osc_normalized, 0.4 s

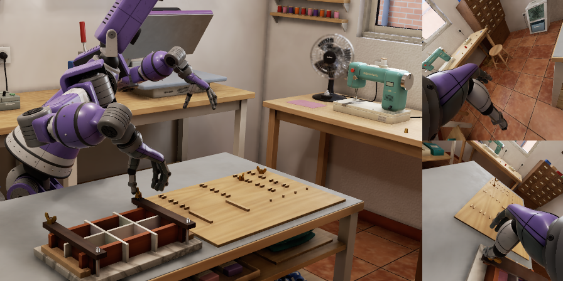R 233 -586 98, 0 0 -100, 82 57 0, 50, tips 14 12 124, 22 78 126, 4 77 125, -13 78 122. L 455 302 122, 0 0 -100, -100 0 0, 96, tips 15 12 123, 21 -106 124, 4 -106 125, -13 -107 122. Base. Camera 218 -2100 654, 12 96 -27, 99 -11 4

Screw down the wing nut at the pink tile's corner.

[0.127, -0.071, -0.001, -0.004, 0.003, -0.002, 0.10, 0.002, 0.014, 0.001, 0.000, 0.000, 0.000, 0.000, 0.000, 0.000, 0.000, 0.000, 0.000, 0.000, 0.000, 0.000, 0.000, 0.000, 0.000, -1.00, 0.000, 0.000, 0.000, 0.000, 0.000, 0.000, 0.000, 0.000, 0.000, 0.000, 0.000, 0.000, 0.000, 0.000, 0.000]
